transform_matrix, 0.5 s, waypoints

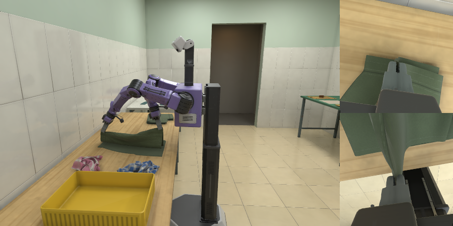R 239 82 162, -26 -1 -97, 6 -100 -1, 3. L 671 38 110, 49 3 -87, 7 -100 0, 3. Base. Camera -32 1480 616, 14 -96 -24, -99 -14 -1
right matrix: 0.963 0.064 -0.261 0.239 0.064 -0.998 -0.008 0.082 -0.261 -0.009 -0.965 0.162; gripper: 0.003
left matrix: 0.867 0.065 0.495 0.671 0.056 -0.998 0.034 0.038 0.496 -0.002 -0.868 0.110; gripper: 0.003
base: 0.000 0.000 0.000

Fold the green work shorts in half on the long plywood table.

right matrix: 0.962 0.067 -0.265 0.243 0.065 -0.998 -0.015 -0.009 -0.265 -0.003 -0.964 0.236; gripper: 0.006
left matrix: 0.864 0.065 0.500 0.675 0.055 -0.998 0.035 -0.017 0.501 -0.003 -0.865 0.156; gripper: 0.005
